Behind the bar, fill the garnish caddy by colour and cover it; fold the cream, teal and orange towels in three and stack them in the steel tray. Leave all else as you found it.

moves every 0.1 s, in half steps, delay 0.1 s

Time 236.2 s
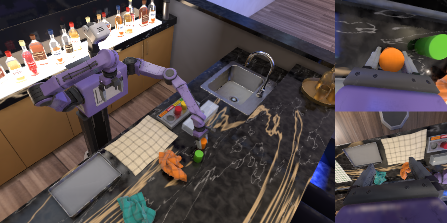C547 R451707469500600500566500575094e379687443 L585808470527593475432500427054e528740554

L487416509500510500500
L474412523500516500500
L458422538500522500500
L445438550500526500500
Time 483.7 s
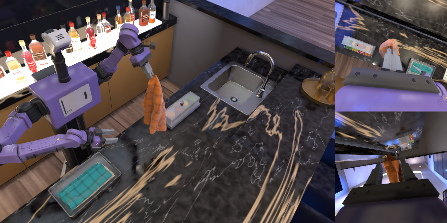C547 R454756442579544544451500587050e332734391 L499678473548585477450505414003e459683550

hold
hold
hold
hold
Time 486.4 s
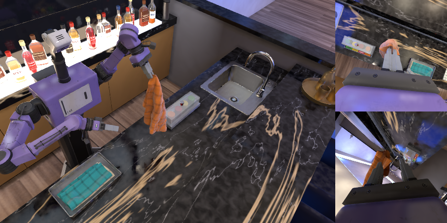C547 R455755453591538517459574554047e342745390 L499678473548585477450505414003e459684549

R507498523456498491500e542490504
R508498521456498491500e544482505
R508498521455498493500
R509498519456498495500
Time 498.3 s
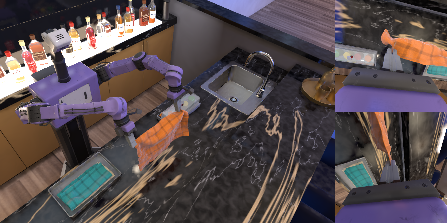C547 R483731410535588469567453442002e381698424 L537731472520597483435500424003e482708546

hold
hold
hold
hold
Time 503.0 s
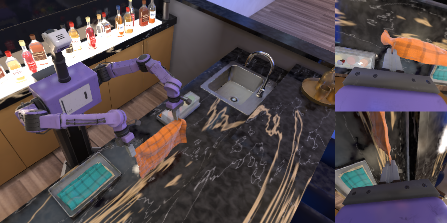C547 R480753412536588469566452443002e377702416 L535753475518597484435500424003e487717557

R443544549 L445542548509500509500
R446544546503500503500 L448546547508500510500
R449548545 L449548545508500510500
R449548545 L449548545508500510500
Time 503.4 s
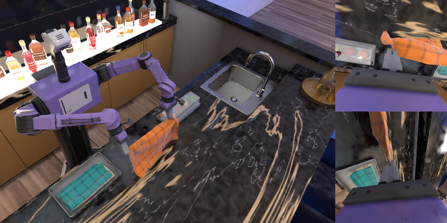C547 R470760419535589470567453442002e371701413 L526760483514598489435500424003e487720566

R448548547 L449548545507500510500
R446548546502500501500 L449548545507500510500
R447548544 L449550545506500507500
R450550543503500503500 L450550543506500507500
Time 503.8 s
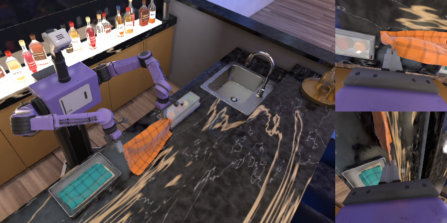C547 R462768427535589470567454442002e367701411 L517768490509599492435500424003e487723574

R452552544 L450552543505500504500
R452554544 L452552542504500506500
R450554543501500503500 L452554542505500504500
R451554541 L452554542505500504500
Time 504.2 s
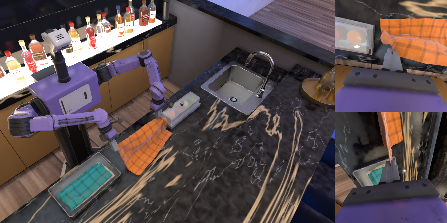C547 R453777434534589471568455442002e366702410 L509777497506600494435500424003e485728581

R451556539 L452556542505500504500
R453558540504500502500 L453556540504500506500
R455558541 L456558539506502507500
R456558539503500503500 L456558539506502507500
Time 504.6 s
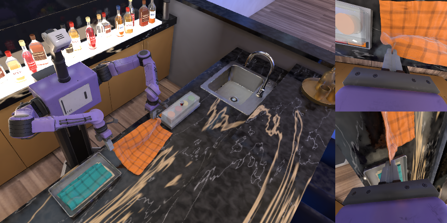C547 R447785440533590471568456441002e367703409 L502785503504600496435500424003e484731587

R456560539 L457560537506502507500
R457562537 L457560537505500504500
R457562536502500501500 L457564536
R460560535e527512508 L460564535
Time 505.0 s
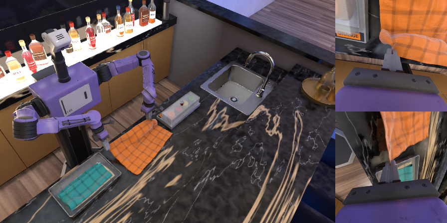C547 R438797447532591472568458441002e371706409 L494797510501600500434500424003e481736593

R464554532e527512508 L464562530
R468548527 L468556527
R475540522 L475544522
R483530514 L482532516
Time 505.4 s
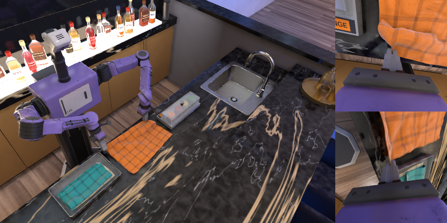C547 R433805452532591473568458440002e374707410 L489806515500600500434500424003e479739597

R490518508 L490518508
hold
hold
L500500500
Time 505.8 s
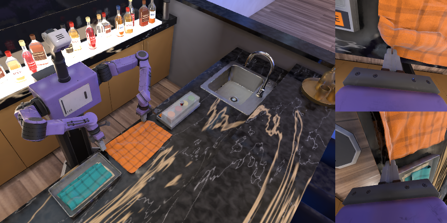C547 R432808453532591473568458440002e377709411 L487809516500600500434500424003e478740598

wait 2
R497502501 L491504509
R494504504 L483508519
R491506505 L479514521
R493506506 L485516519
R496504505 L493514510
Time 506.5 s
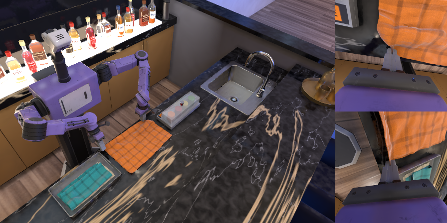C547 R431808453532591473568458440002e377709411 L485810518500600500434500424003e476742601

R499502502499500502510 L499508506501500503519
R501500498 L505504504
R502496496500500500516 L507500508500500500528
L508500510
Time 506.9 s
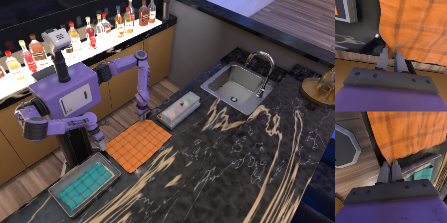C547 R431809454532591472569458441012e378709411 L485812520500600500434500425022e475742602

L509498513
R500498500
R499496502 L505498504
R492490507503500503500 L503484499
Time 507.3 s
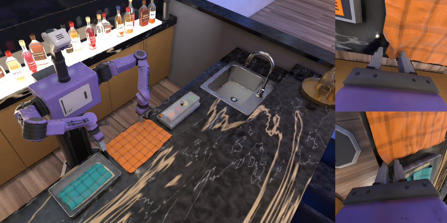C547 R431808454532591473568458441020e377709411 L486812522500600500434500424045e474743604

R485480513506502507506 L502466496500500500503
R478464519511506509500 L503442493
R477450521515510511509 L505428489
R485440519519514511500 L509418480
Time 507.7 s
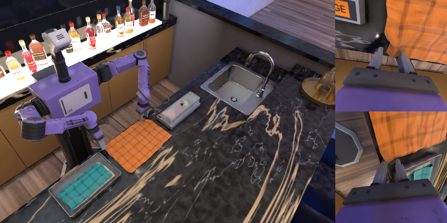C547 R429806455529592475569461439026e375708411 L486808521500600500434500424045e474743604

R497436516519520511504 L512418473
R510436516519526511500 L518420464
R518436519518530508503 L522424457498500499500
R525436522516534507500 L526430452e528470453
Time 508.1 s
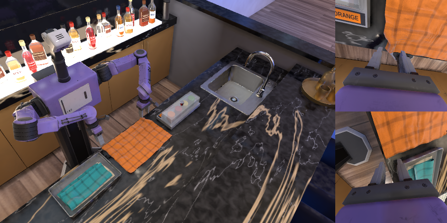C547 R427795458521596482564473428034e370706408 L488794517500600500434500424048e476739601

R530438525517538506503 L528436449497500497500e528472449
R537440525515540505500 L527444444
R542444523514542504500 L528448443497500497500
R545448522512542503500 L531454442497500497500
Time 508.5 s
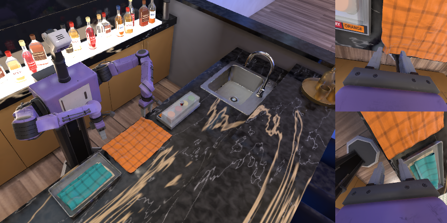C547 R432785462514598488548483414040e370706410 L493783509501600499434500424048e481734593

R548450520510544502505 L531460442
R551452519511544500500 L531466442497500497500
R552456517509542500500 L531468442497500497500
R551460514507540499500 L527474444495500496500
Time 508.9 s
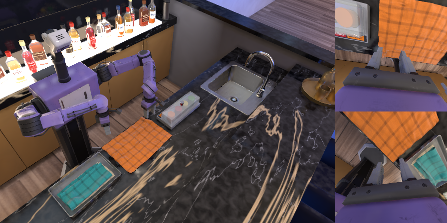C547 R440776466510599491526489404045e375704414 L498776499503600498434500424048e485728583

R547464513504536500500 L525478450
R540472509504530500500 L520486461
R529478509503522499500 L515490472
R518488504 L509494484
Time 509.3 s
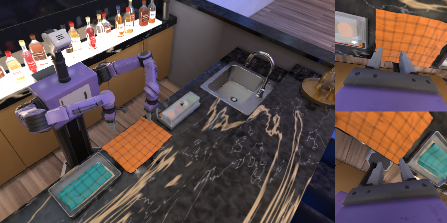C547 R449769468508599493502493400045e380703419 L503771490505600496434500424048e487725574

hold
hold
hold
R498500499500500500500
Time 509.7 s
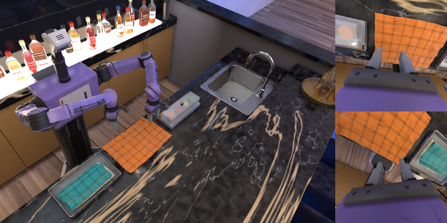C547 R450768469508599493499493400045e381703420 L504771489505600496434500424048e487724573

Re508520488
R500500500e515542476
Re521564468
Re523572469
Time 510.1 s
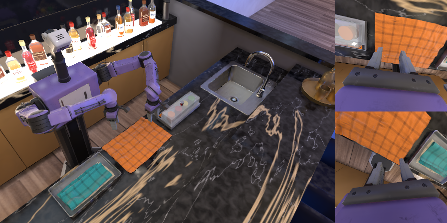C547 R450768469508599493499494400045e383708417 L504771489505600496434500424048e487724573

R503502503500504500500e523566479 L502502496
R509504515502510501500e526548496 L506502487
R515510531502518501500 L512506479
R524518548504526502500 L519512467502500501500
